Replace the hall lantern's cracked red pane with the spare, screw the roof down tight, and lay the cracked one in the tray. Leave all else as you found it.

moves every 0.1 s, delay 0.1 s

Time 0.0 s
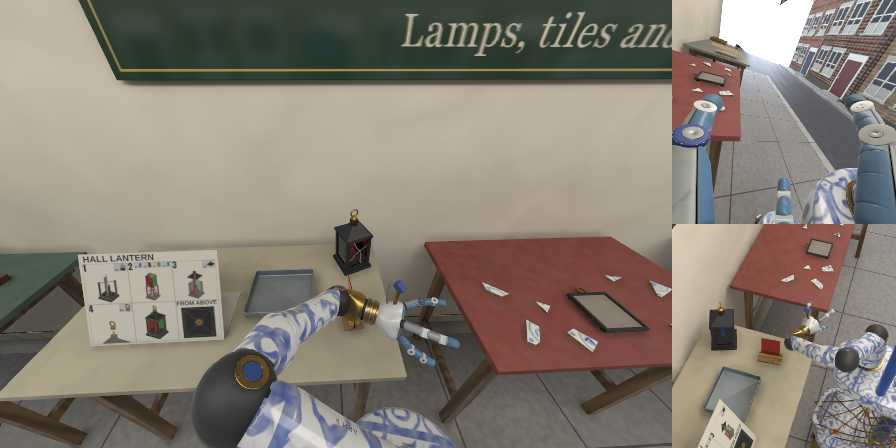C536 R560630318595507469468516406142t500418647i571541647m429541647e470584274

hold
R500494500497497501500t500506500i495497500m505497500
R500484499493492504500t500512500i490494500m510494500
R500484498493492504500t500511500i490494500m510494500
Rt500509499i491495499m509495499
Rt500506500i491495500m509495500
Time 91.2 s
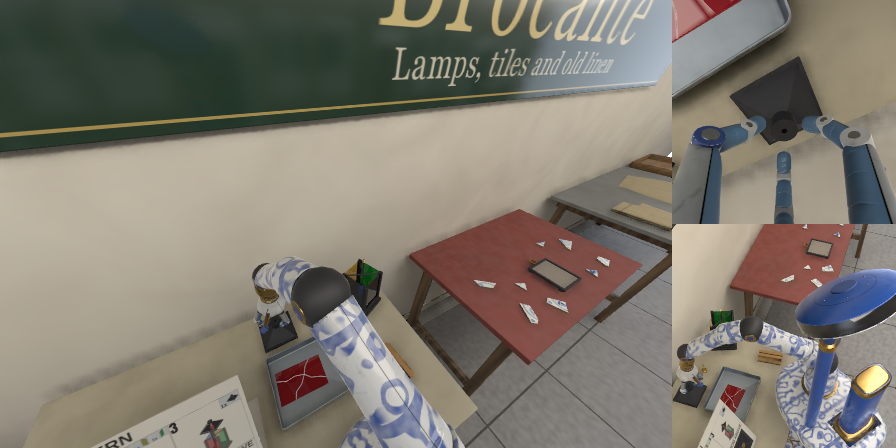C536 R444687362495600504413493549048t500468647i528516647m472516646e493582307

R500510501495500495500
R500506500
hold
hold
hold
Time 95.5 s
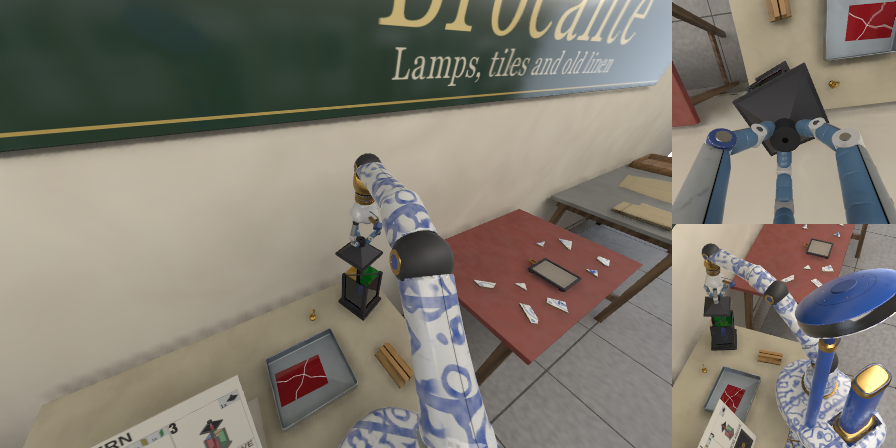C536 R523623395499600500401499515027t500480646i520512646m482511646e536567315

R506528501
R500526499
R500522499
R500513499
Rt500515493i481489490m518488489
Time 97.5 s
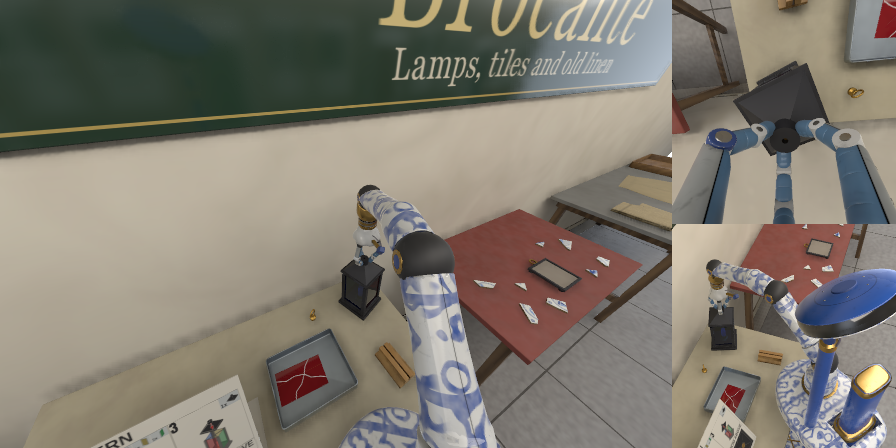C536 R524644396501600500401501513027t500480646i519512646m482510646e536568317

hold
hold
R501499500500499500500
R501501500
R500502500500499500500
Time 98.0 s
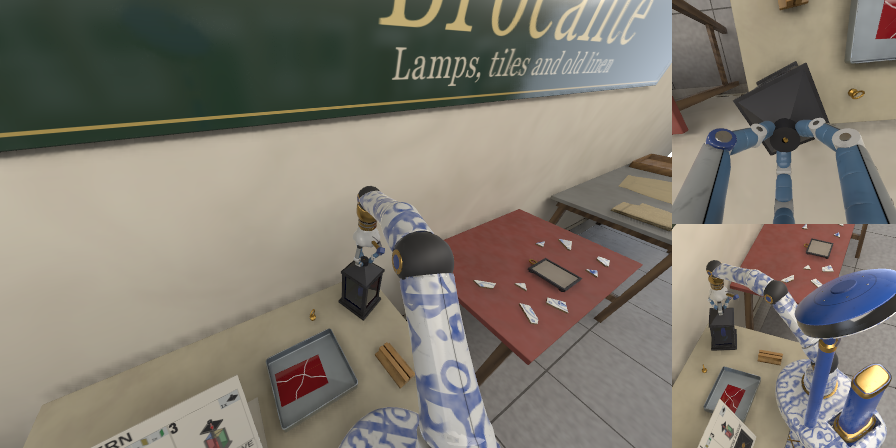C536 R524646396501600500401501512027t500480646i520512646m482510646e536569317

R500502500
R500502500
R501503500
R501503500
R500502500
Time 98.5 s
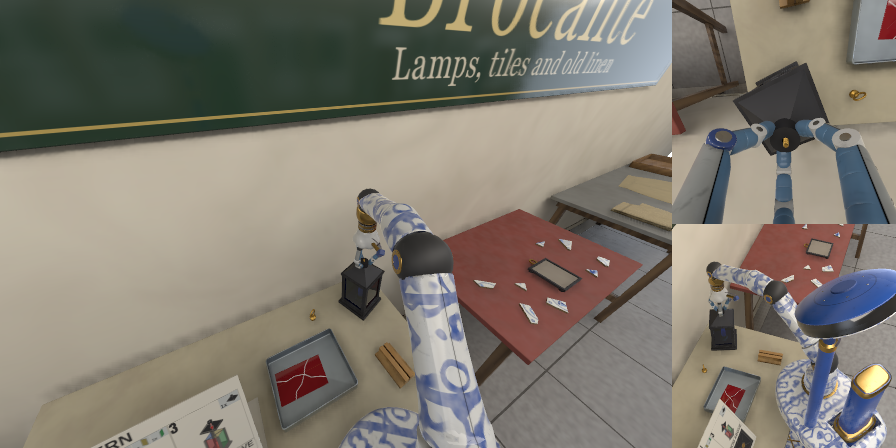C536 R524648396501600500401501511027t500480646i520512646m482510646e536569317

hold
hold
R500501500500499500500t500508497i490494496m510494495
R500500500500498500500t500499500i499500500m501500500
Ri501500500m499500500
R501498500499501500500t500499500i501500500m499501500
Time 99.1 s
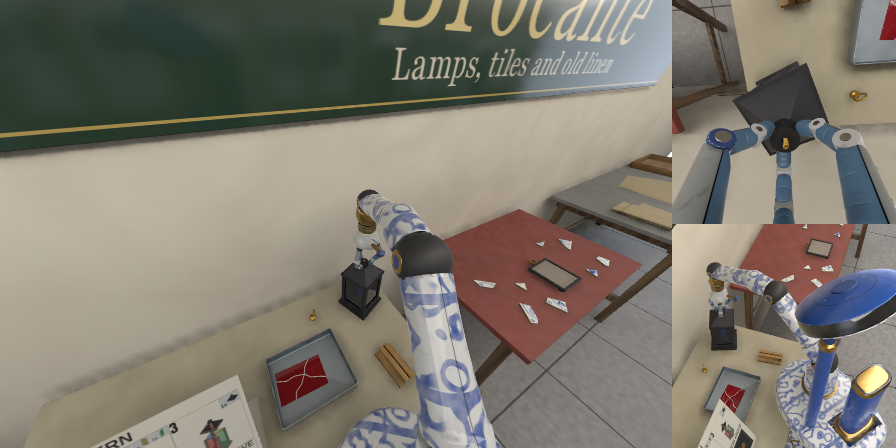C536 R524648396501600500401501510028t500479647i520513647m481511646e536569317

R501485500500502500500t500499500i502501500m499501500
R497472499501500500500t500498500m498501500
R484474490506496501500t500493500i505503500m495503500e493477480
R471485483511493502500t500493500i504502500
R466498480513492503500
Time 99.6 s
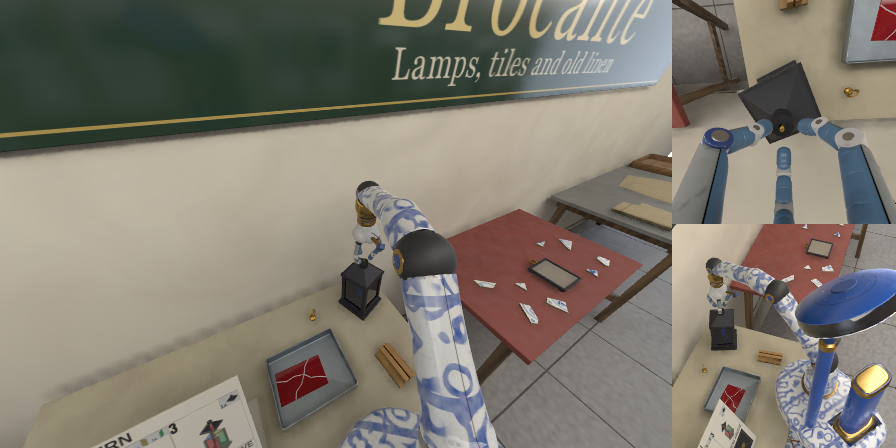C536 R521640394500600503400500509036t500475647i523514647m478513646e535564313

R468509481514491503500m498501500
R471516482514490503500
R471519482513489503500
R471524482511488502500
R470528482509487501500
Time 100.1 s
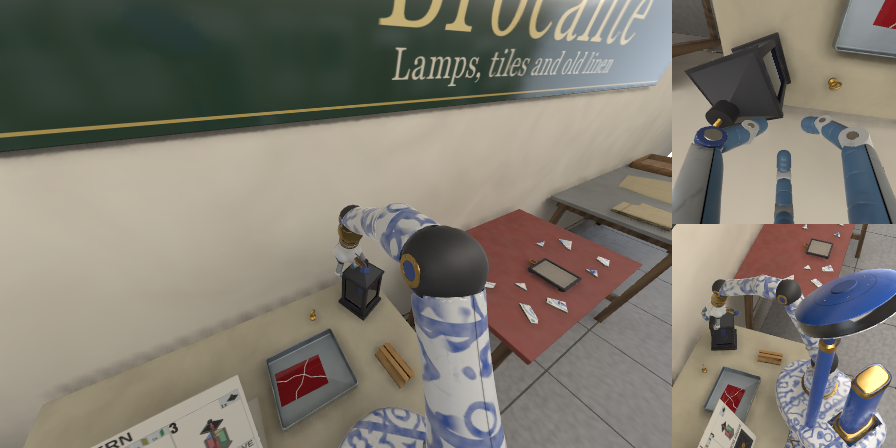C536 R502646384491595530401495488044t500470647i526516647m474515646e532550296

R469532483506486500500
R469535483502485499500
R471538485500485497500
R474540486499486497500
R478543487499487497500
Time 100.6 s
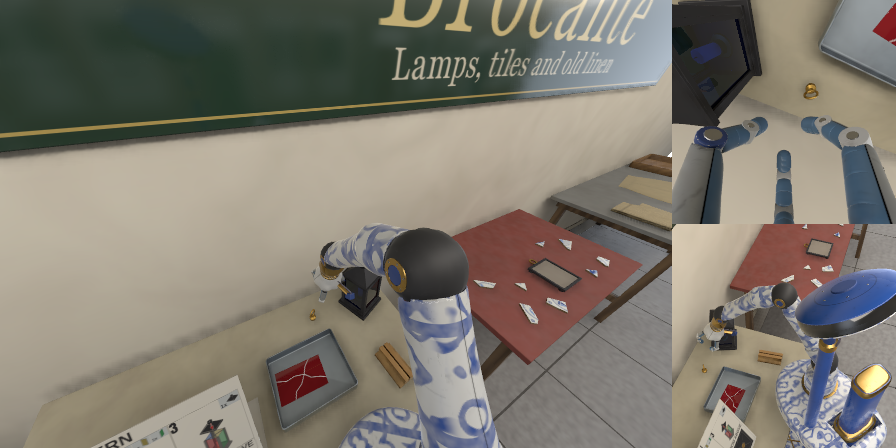C536 R487663376485593533407498464044t500470647i526516647m474515646e527554299

R482544490499489497500
R488541494500491497500
R494535496500494498500
R498520498500497499500
hold
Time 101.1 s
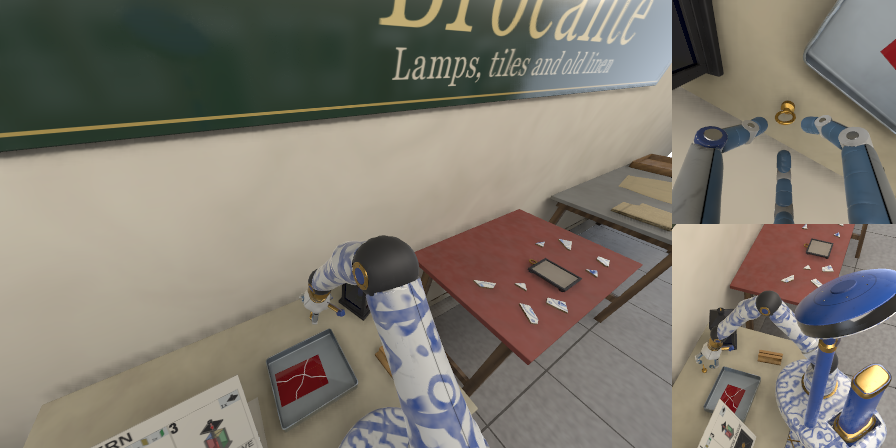C536 R479687371484595529416502446044t500470647i526516647m474515646e517565309

hold
hold
R497508506495500497500
R493517511489500494500
R492520513487500494500e493532522
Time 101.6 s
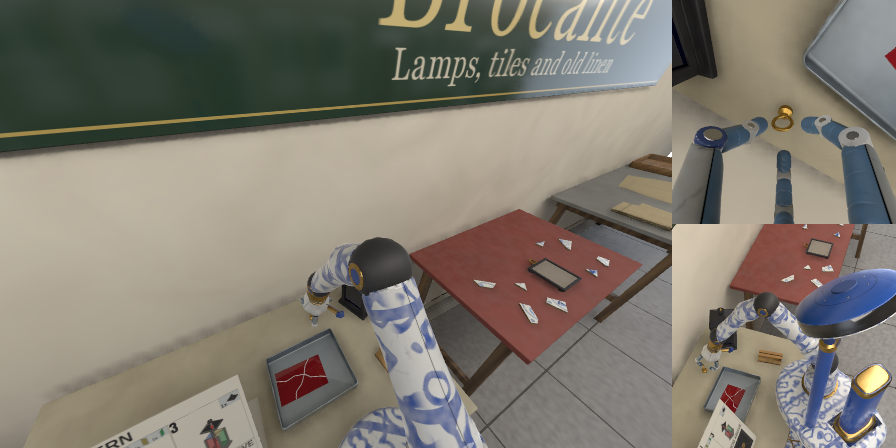C536 R478690373488596524416503446044t500470647i526516647m474515646e516571314

R494519511488500494500
R496518507488500494500
R498517504489500494500
R499515502493500496500
R499513500497500498500
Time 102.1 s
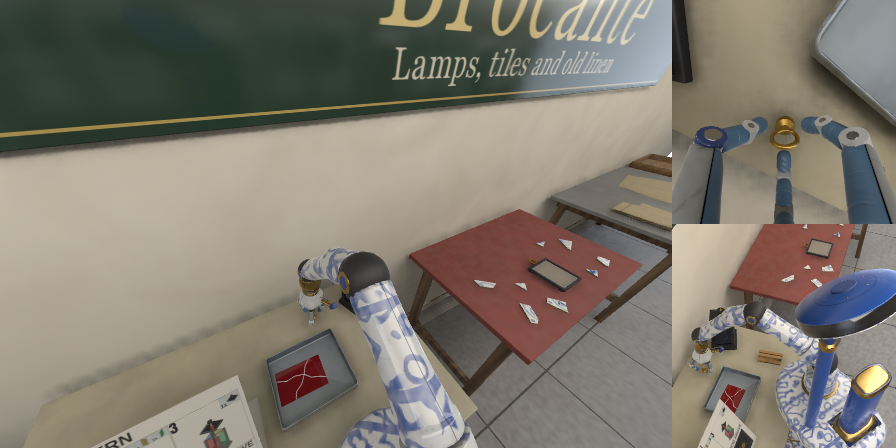C536 R476699376498600503416500445044t500470647i526516647m474515646e513586322

R500508500
hold
hold
hold
Rt500506500i495497500m504498500
hold
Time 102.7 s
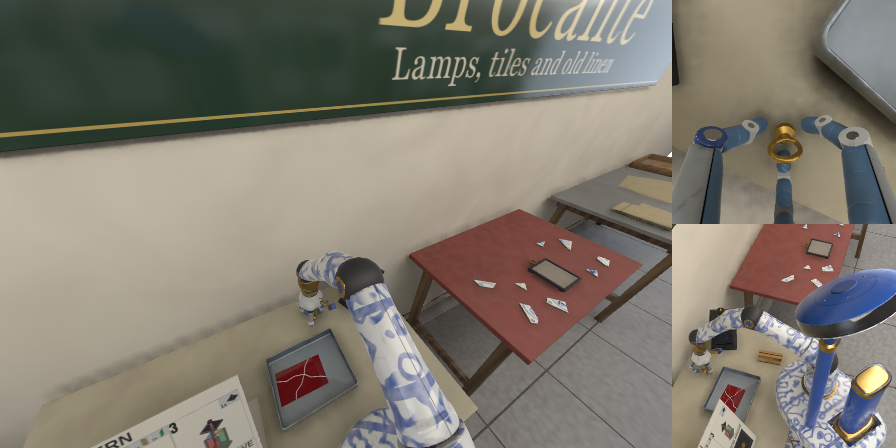C536 R475703376500600500416500445044t500470647i526516647m474515646e512590323

Rt500506500i495497500m504498500
Rt500506500i495497500m504498500
Rt500506500i495497500m504498500
Rt500506500i495497500m504498500
Rt500506500i495497500m504498500
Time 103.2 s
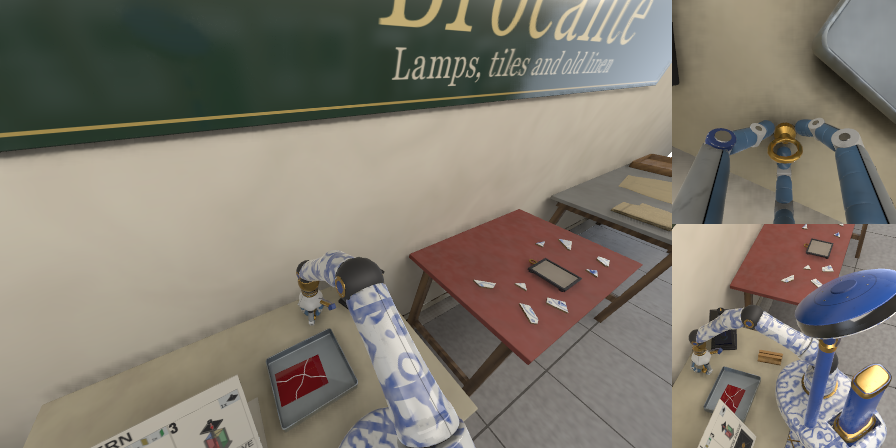C536 R475703376500600500416500445028t500480647i519511647m480512646e512590323

Rt500503500i495497500m504498500
Rt500500499i499499499m504497500
Rt500504498i496497498m502498499
Rt500508496i491494495m506496496
Rt500510496i489493494m508496495
R500499500i489493495m508496496
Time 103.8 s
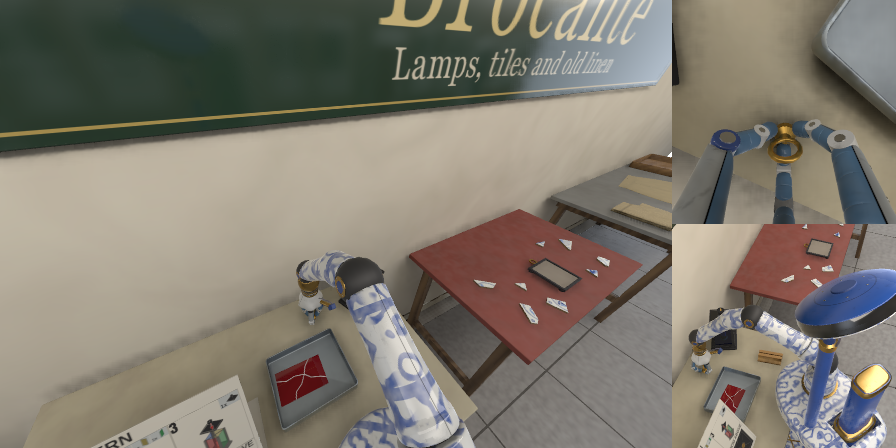C536 R475703376500600500416500445021t500483647i516510647m483509646e512590323

R500497500
R501489500501499501500t500508497
R502477500502499502500
R505466501506498503500
R510458502510495504500
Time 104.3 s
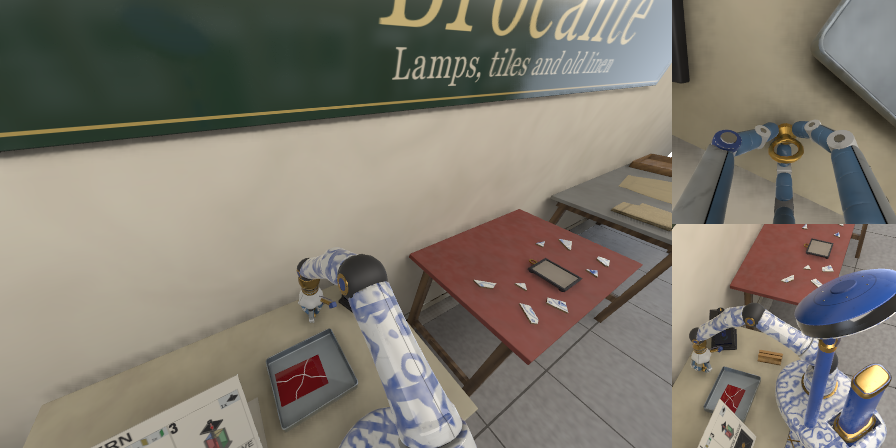C536 R476698376498600502417500445020t500484647i516510647m484510646e513585322

R515455504513494505500t500509496i488492493m509495496
R519457506514493505500t500510495i486491492m511494495
R523459508515492504500t500511495
R526459509515492502500
R528458509511492499500
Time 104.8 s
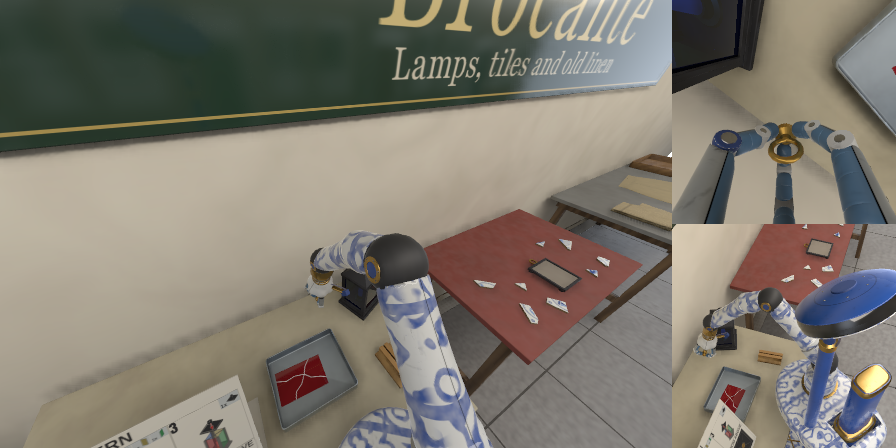C536 R486673380487595528424509435020t500484647i516510647m484509646e527560307

R530459511506492497500
R531461513500491494500
R531461514494491492500
R531463515489492492500
R532467515485493492500
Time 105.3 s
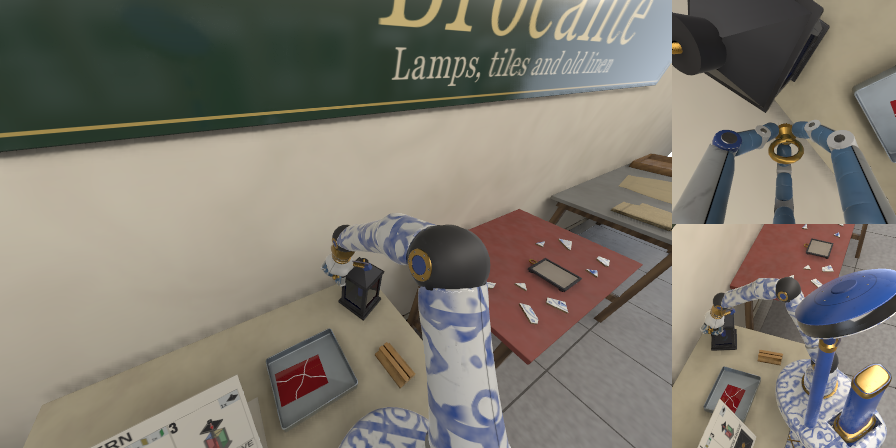C536 R502650387491595529437517424020t500484647i516510647m484509646e539555303

R533470516484493493500
R534473517485494495500
R533481515487495496500
R529491512490496498500
R519498508494498499500
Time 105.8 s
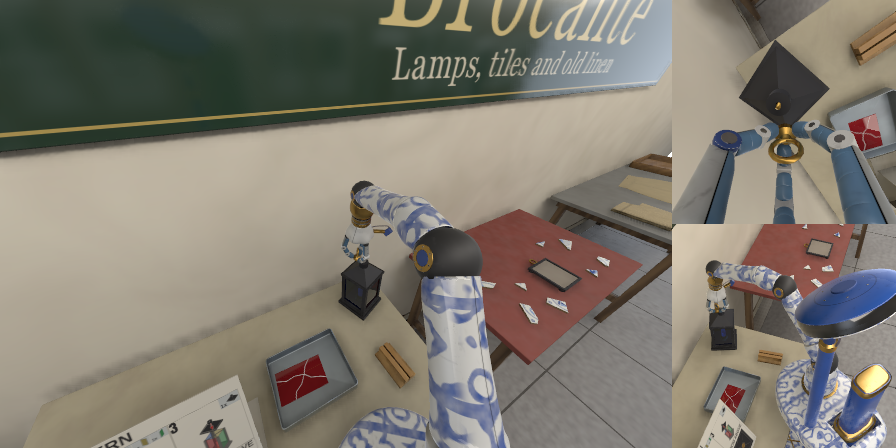C536 R519637394499600505448504415020t500484647i516510647m484509646e543564313

R508501503
hold
R500500500
hold
Ri487490493m512495495
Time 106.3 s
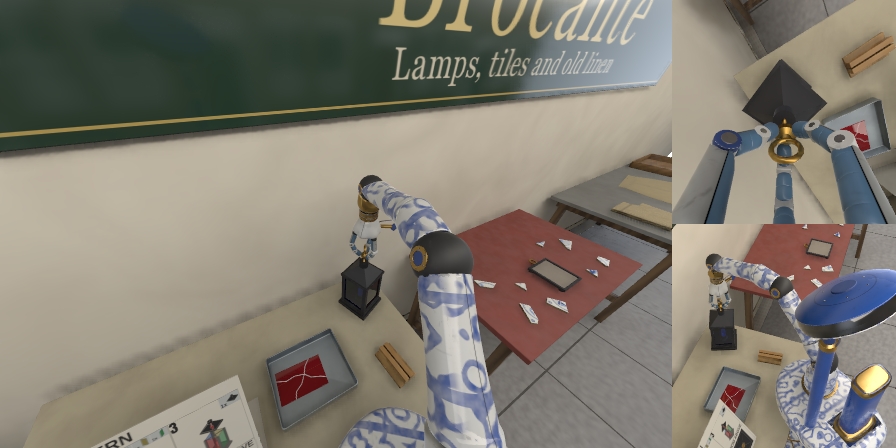C536 R524637396500600500449500414020t500484647i516510647m484509646e544568317

R500501500
R500505501
R501507501
R501506500
R500505500
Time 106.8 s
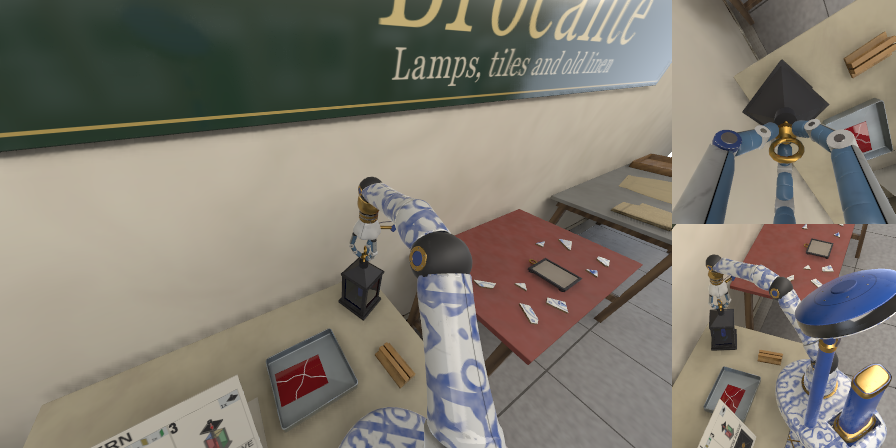C536 R524639396500600500449500414019t500484647i517509647m485510646e544569317

R500504500i485491492m510493495
R500503500
R500502500
R500502500
R500502500
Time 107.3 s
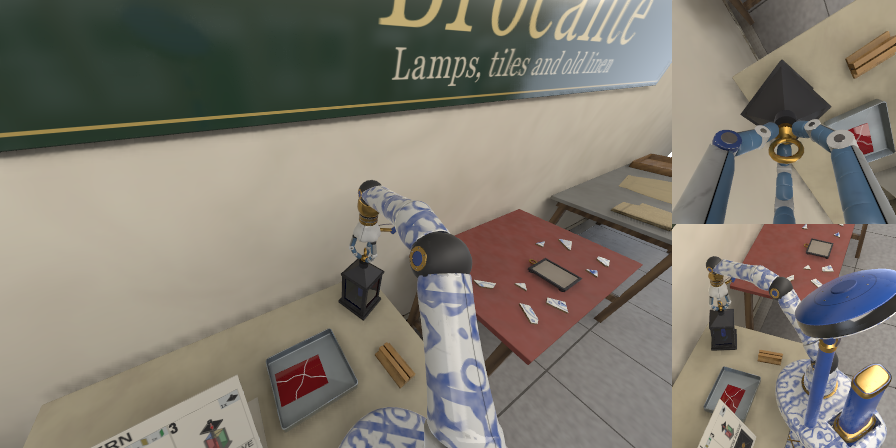C536 R524641396500600500449500414019t500484647i516510647m484509646e544569318

R500503500
hold
hold
R500500499
R500497499
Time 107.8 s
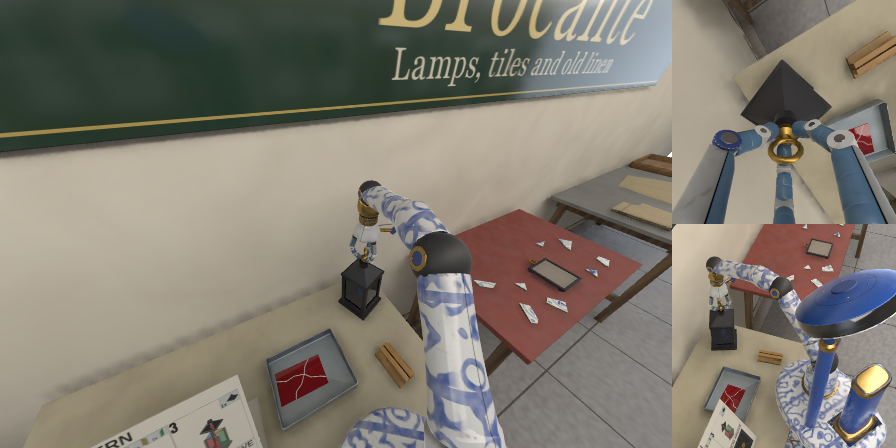C536 R524641396500600500449500414019t500484647i516510647m484509646e544570318

hold
R500499500
R500501500
R500502500
R500502500
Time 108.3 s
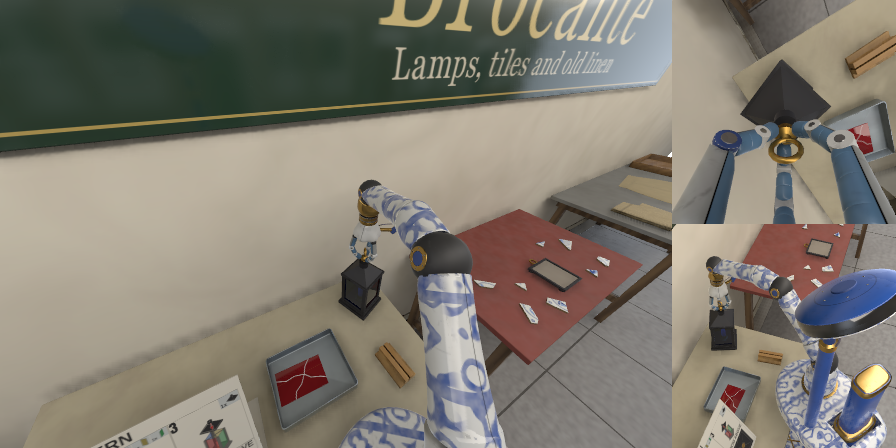C536 R524641396500600500449500414019t500484647i516510647m484509646e544569317

R500502500
hold
hold
R501500500
hold
hold
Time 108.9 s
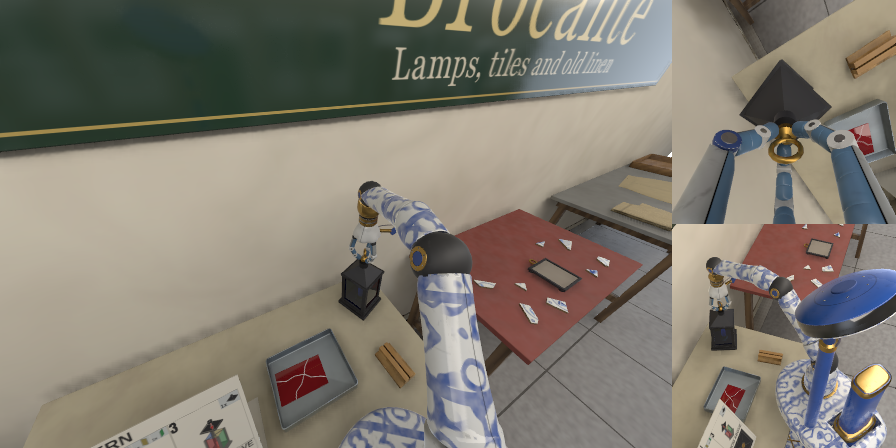C536 R524642396500600500449500414019t500484647i516510647m484509646e544569318

hold
R500502500500508500500
R500504500500517500500
R500503500500531500500
R501500500500543500500t501510496i486490492m511495494
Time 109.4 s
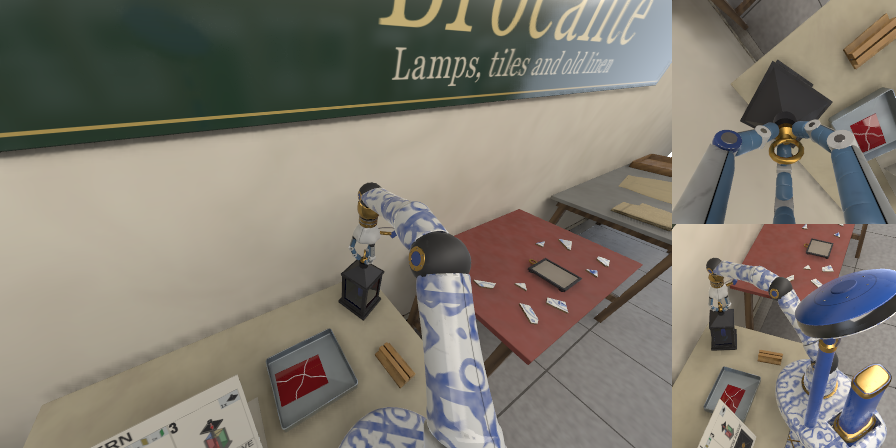C536 R524643396500600500428500431019t500485646i516510647m484510646e543569318

R500500500500548500500
R500500500500549500500
R500500499500549500500
R500500499500549500500
R500500500500549500500
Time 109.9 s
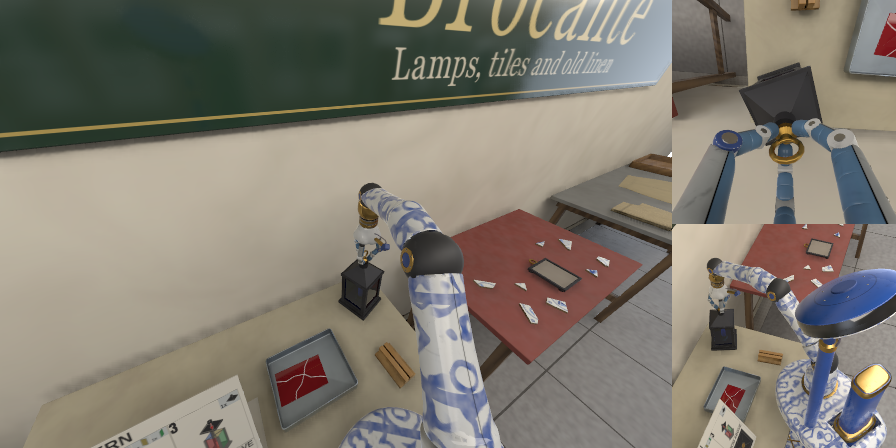C536 R524643396499600500400499506019t500485647i517509647m485510646e540568317

R500500500500549500500t501510495i484492492m509493495
R500500500500549500500e488498498
R500500500500546500500
R500500500500528500500
R500500501500510500500
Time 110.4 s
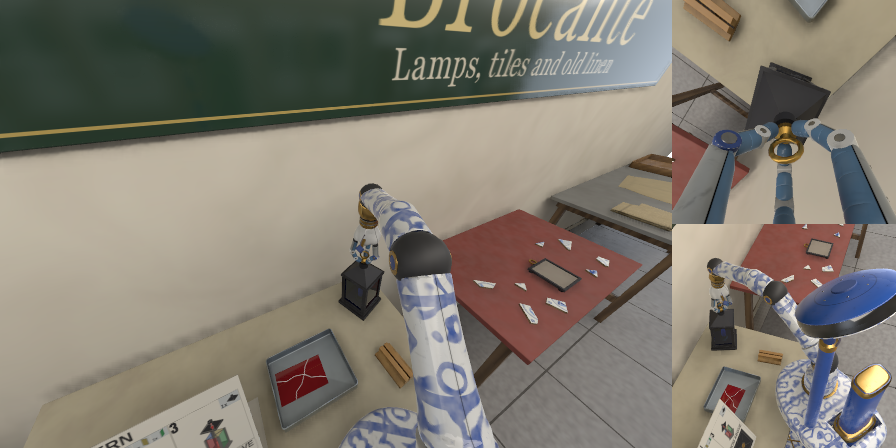C536 R524643395499600500443500582019t500484647i517509647m485509646e534568316

R500500501
hold
Rt501510496i484493492m509494496
R500499501t501510496
R500498501t501510496
R500497501t501511495
